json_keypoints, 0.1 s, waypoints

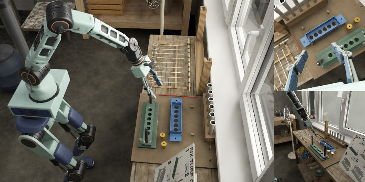R 580 91 981, 46 -12 -88, -29 -96 -2, 79. Base. Camera 637 -850 2017, -11 66 -74, 99 12 -4
{"arm": {"points": [524.4, 105.0, 1086.7, 593.9, 137.9, 982.1, 565.3, 43.2, 980.2]}, "base": [0.0, 0.0, 0.000]}

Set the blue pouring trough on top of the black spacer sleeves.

{"arm": {"points": [584.5, 94.7, 1065.1, 649.7, 111.2, 952.8, 582.2, 31.7, 950.4]}, "base": [0.3, 0.5, 0.000]}
